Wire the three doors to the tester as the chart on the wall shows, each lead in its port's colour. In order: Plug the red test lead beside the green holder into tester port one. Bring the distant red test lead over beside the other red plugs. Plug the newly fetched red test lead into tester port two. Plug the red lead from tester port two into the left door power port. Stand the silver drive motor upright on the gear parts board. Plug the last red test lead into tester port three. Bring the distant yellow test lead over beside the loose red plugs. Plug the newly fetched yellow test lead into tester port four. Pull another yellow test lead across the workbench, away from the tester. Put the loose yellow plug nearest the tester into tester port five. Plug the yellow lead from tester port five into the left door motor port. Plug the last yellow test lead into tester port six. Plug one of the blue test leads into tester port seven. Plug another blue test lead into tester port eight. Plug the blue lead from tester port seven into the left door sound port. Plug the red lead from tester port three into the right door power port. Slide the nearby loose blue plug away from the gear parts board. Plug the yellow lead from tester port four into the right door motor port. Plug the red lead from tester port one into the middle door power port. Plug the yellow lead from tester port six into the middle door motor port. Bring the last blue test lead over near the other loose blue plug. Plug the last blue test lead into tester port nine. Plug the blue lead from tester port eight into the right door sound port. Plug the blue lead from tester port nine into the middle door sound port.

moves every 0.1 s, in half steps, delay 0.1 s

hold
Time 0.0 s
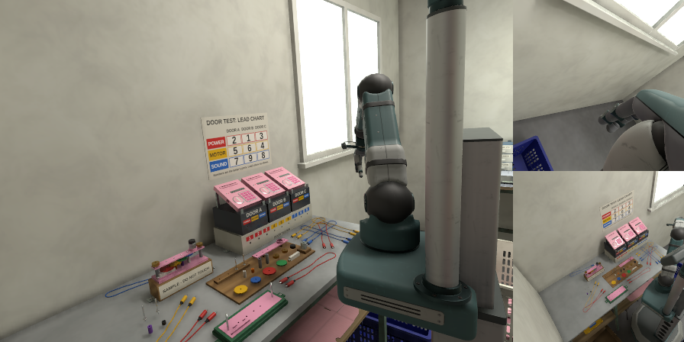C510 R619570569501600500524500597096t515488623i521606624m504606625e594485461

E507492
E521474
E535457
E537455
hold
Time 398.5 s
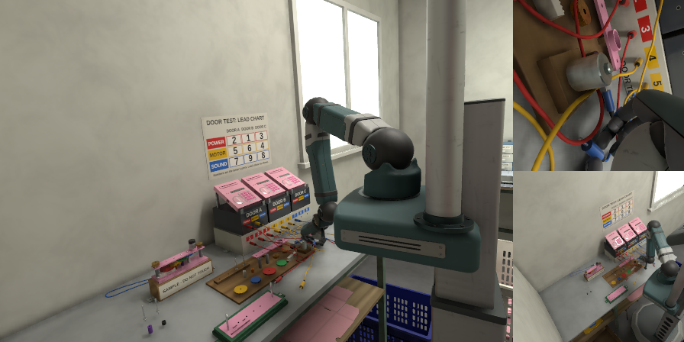C510 R552631520530588538423499564003t518533605i519558606m506543573e558496494

Rt501504499i501495499m500500497
Rm500500497
Rt499503500m500500497
R502504499497504503500t499502500i500496499m500500497
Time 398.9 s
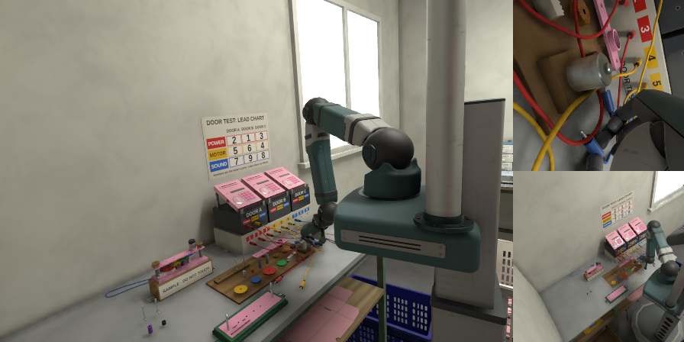C510 R552631520530588538423499564001t518534605i519558607m506543569e558496494

R503504497494512508500m500500497
R504504499488522516500t500501500i500497499m500500497
R507504499482532521500
R510504499478540527500m500501498
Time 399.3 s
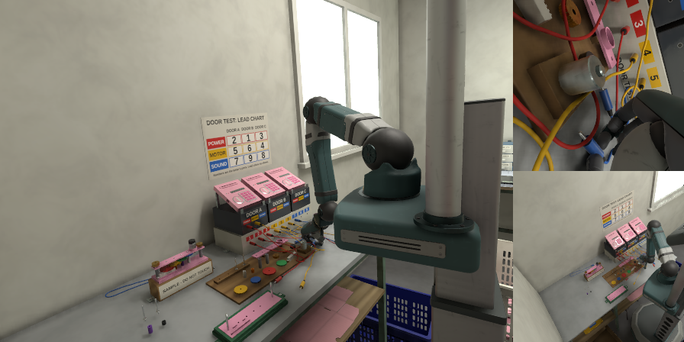C510 R552631519525593527433497574001t518534606i518558607m506543565e559494493

R510504499479544531500m500501499
R508504501481548533500m500501500
R508504501484550533500m500500501
R508502501488550535500
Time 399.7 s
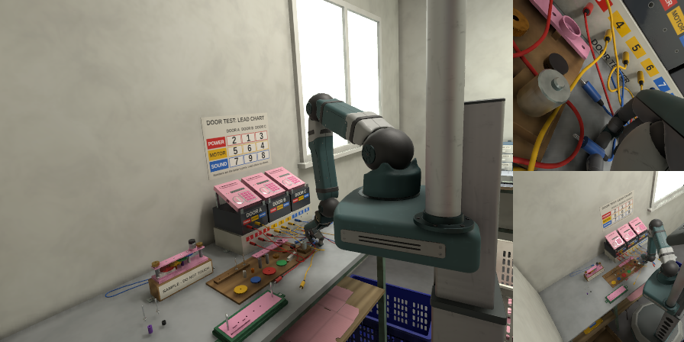C510 R553632519508599508462496592002t518534606i519558607m506544565e562492494

R507502499491550535500
R507502499493550538500m500500501
R507502499496550538500
R508504501500548540500
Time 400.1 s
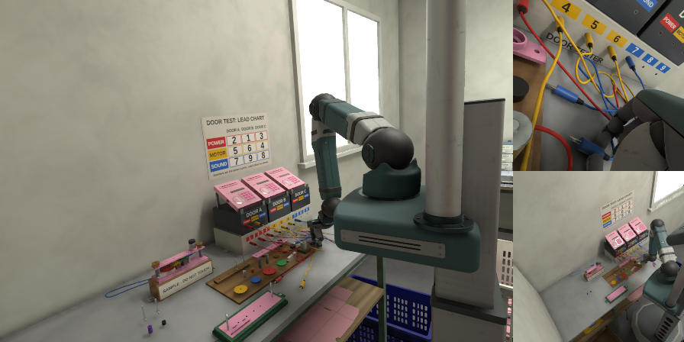C510 R553632518486599504494495600002t518534606i519557607m506544565e565494495

R507504499504546539500
R507504499506540537500
R507504499508534533500
R504504499507526526500
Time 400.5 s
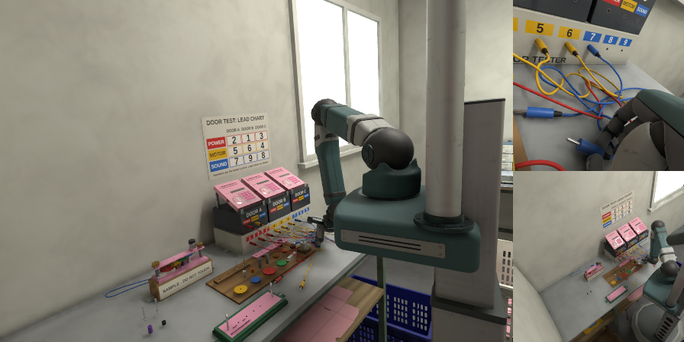C510 R554632519461591516528495596002t518534606i519557607m506544566e566500497

R503504500504516517500
R503504500502508509500
Rt499500500
R500502500
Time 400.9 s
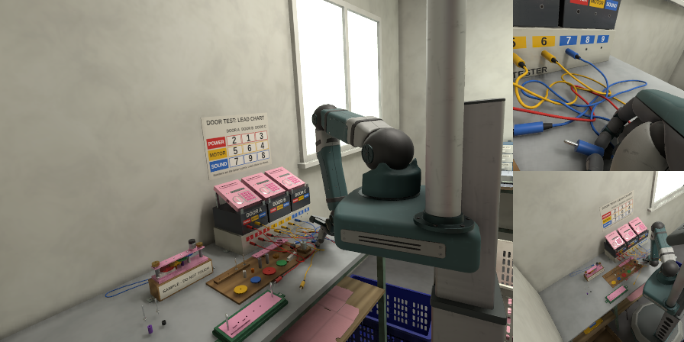C510 R554632519455587521536496593002t518534606i519557607m506544566e567502498

hold
Ri500498499
Rt500501500i500499500
Rt500499500i500501500
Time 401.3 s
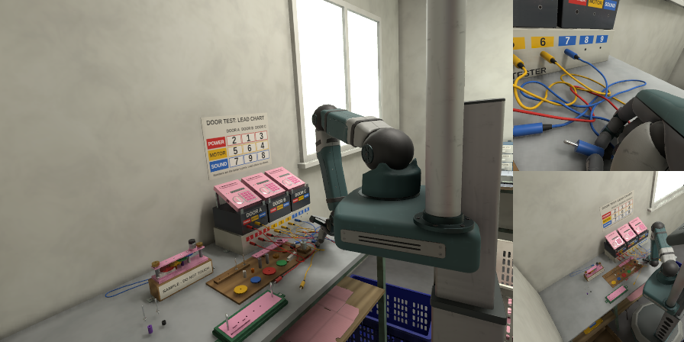C510 R554632519455587521536496593002t518534606i518558607m506544566e566502498

Rt500496501i499503500
Ri500504500
Rt500496501
hold
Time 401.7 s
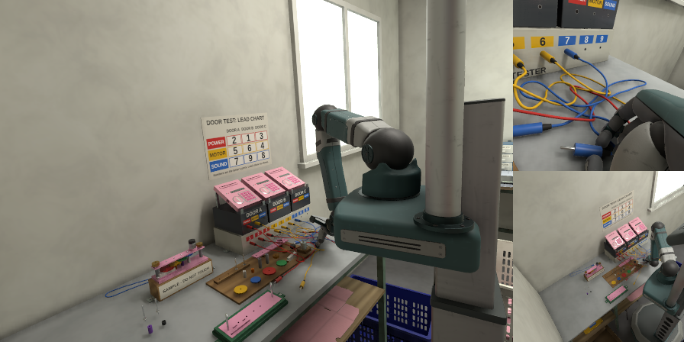C510 R554632519455587521536496593007t518531605i518562607m506544566e566502498

hold
R500502500498502501500t500497501
R500502500500504506500
R498504501501506507500t499497501
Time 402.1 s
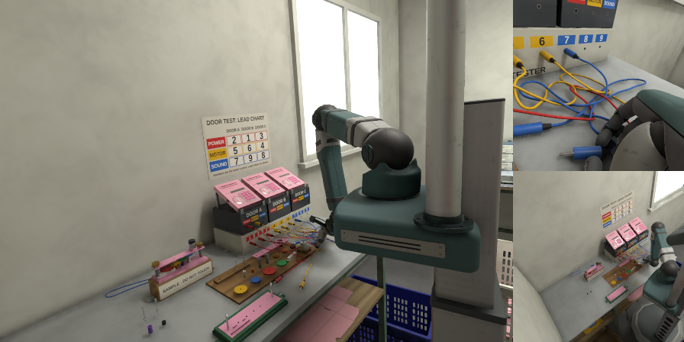C510 R554632519454586521537497593008t519530605i518562607m506544566e566503498

R498504501501508510500
R497504503501508510500
R497504503501506507500
Ri499500500
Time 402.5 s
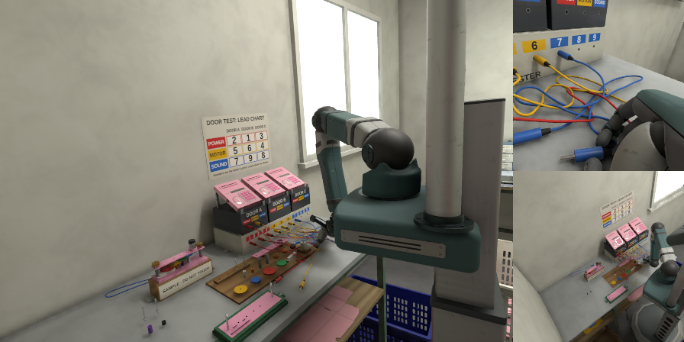C510 R553632519450583524542499591009t518529605i518562607m506544566e566504499

hold
R500504500
hold
Ri499501500
Rt499498502
hold
R500504500499498498500
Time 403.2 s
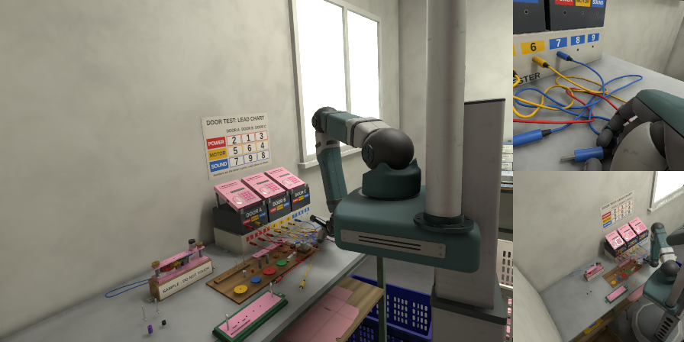C510 R553632519449583524542499591009t518529605i518562607m506544566e566504499

R497504500498494494500i499501500
R496506498496492493500
R494506500498492491500
R496506498498494494500
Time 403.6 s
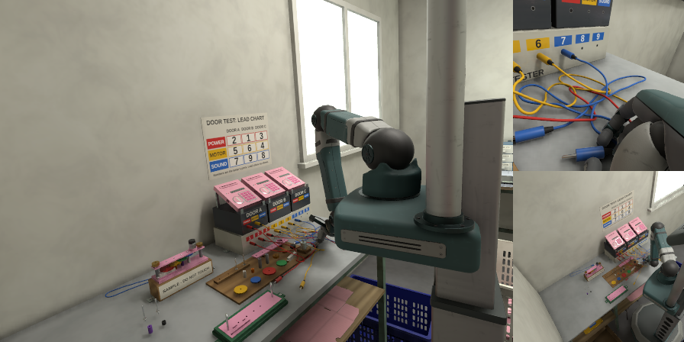C510 R553632519452585521538499592009t518530605i518563607m506544566e566502498

R497506500i499500501
Rt498496502
hold
R500506500
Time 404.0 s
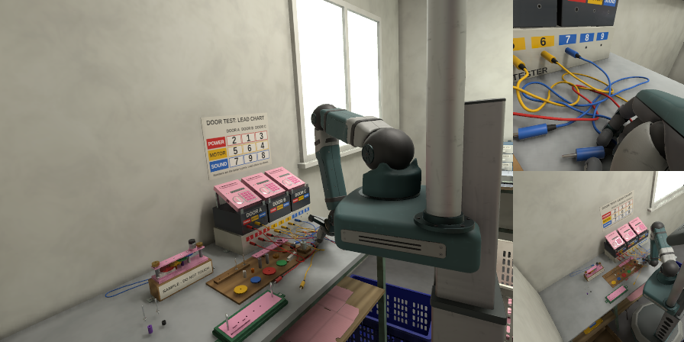C510 R552632519453586520537499593009t518530605i518562607m506544566e566502498

Rt499501502i500496501m500499509
R498506501t499502501
R497506505t500503501i501496501
R497508508t500504500i501495500
